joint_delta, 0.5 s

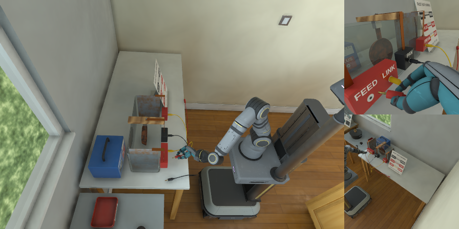R joints 6 20 37 124 84 -58 14, 519 91 923, 74 17 -65, 22 -98 0, 1, tips 11 31 104, 13 51 106, 6 38 53. Torso joints 491. Base. Camera 627 629 1906, -6 -65 -76, -100 1 7

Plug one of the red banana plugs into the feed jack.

R415651486334590335492499t503512496i502487495m500500500 B500500500
